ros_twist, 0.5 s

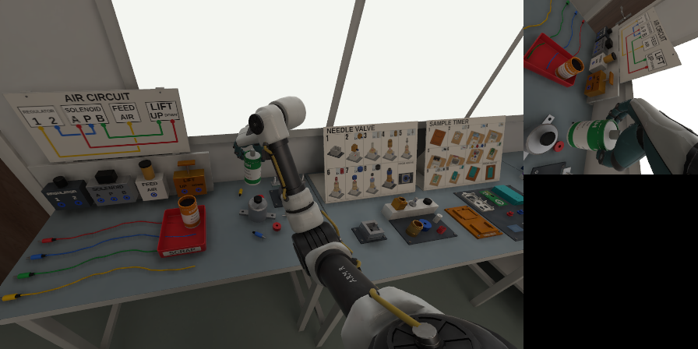R 591 -350 241, 27 -31 -91, 76 65 0, 49, tips 16 13 124, 24 77 125, 6 77 125, -10 43 56, -22 42 51. Base. Head -33 35. Camera 97 -52 624, 65 -44 -62, -54 -84 3

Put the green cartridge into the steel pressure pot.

twist: {linear: {x: -0.021, y: -0.140, z: 0.000}, angular: {x: -0.01, y: -0.01, z: -0.29}}
gripper: {position: 0.034}
thumb: {thumb_x: -0.003, thumb_y: 0.000, thumb_z: 0.000}
index: {index_x: 0.000, index_y: 0.000, index_z: 0.000}
middle: {middle_x: 0.000, middle_y: 0.000, middle_z: 0.000}
ring: {ring_x: 0.000, ring_y: 0.000, ring_z: 0.000}
little: {little_x: 0.000, little_y: 0.000, little_z: 0.000}
cmd_vel: {linear: {x: 0.000, y: 0.000}, angular: {z: 0.000}}
head: {pan: 0.00, tilt: 0.00}
